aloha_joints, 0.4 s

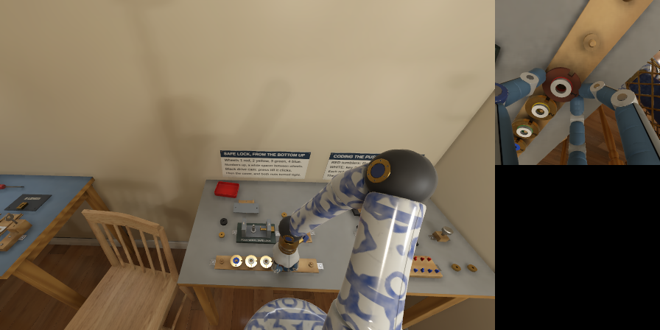R joints 28 39 38 138 -68 25 -116, 361 35 35, 0 -1 -100, -99 -11 0, 31, tips 0 -50 146, 9 5 145, -9 4 145. Torso joints 570. Base. Camera 26 154 804, 77 3 -64, 4 -100 0
[0.484, 0.677, 0.665, 2.405, -1.193, 0.443, -2.029, 0.22, 0.000, -0.050, 0.146, 0.009, 0.005, 0.145, -0.009, 0.004, 0.145, 0.570, 0.000, 0.000, 0.000]

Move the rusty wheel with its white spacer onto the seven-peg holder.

[0.443, 0.706, 0.616, 2.398, -1.258, 0.419, -1.969, 0.11, 0.000, -0.039, 0.146, 0.007, -0.002, 0.143, -0.006, -0.002, 0.143, 0.570, 0.000, 0.000, 0.000]
